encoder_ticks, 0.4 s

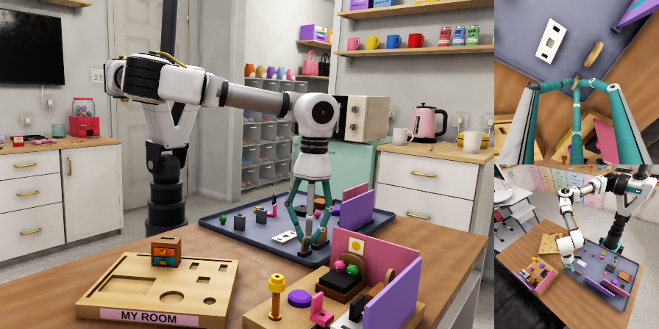R joints 97 27 -99 80 92 -81 51, 707 -137 44, 0 0 -100, 100 2 0, 5, tips 0 -13 200, 6 4 200, -5 3 200. Torso joints 268. Base. Camera 1124 -841 374, -64 74 -20, 75 66 3
3147,2361,918,2955,3093,1128,2629,5,0,-13,200,6,4,200,-5,3,200,268,0,0,2048

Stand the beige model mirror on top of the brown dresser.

3152,2362,921,2957,3096,1122,2630,0,0,-1,196,-4,-3,195,2,-2,196,268,0,0,2048
